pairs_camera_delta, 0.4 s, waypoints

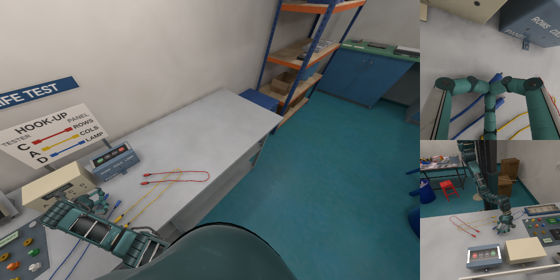R -481 271 637, 6 12 99, 91 -42 0, 3, tips 0 -10 136, 7 4 134, -10 6 136. Base. Camera 682, 0 -68 -74

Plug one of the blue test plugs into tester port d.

position x=-35 y=-13 z=-10 rotation rx=+3.1 ry=-17.6 rz=-17.4 grip=-3 thumb thumb_x=+0 thumb_y=+3 thumb_z=-2 index index_x=-1 index_y=+0 index_z=+0 middle middle_x=+5 middle_y=-3 middle_z=-3
